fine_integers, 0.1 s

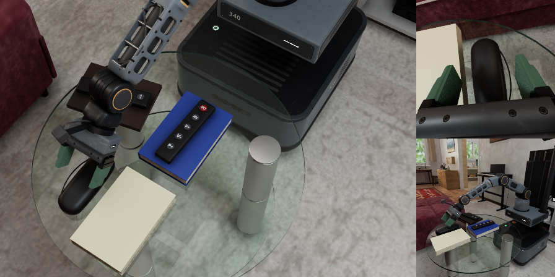R 792 -65 82, 73 0 -68, 0 -100 0, 78. Camera 1111 434 1187, -42 -25 -87, -54 84 2
79160,-6504,8191,28804,-22,12535,7819

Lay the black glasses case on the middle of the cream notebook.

79300,-6553,5604,28816,-32,12515,7819
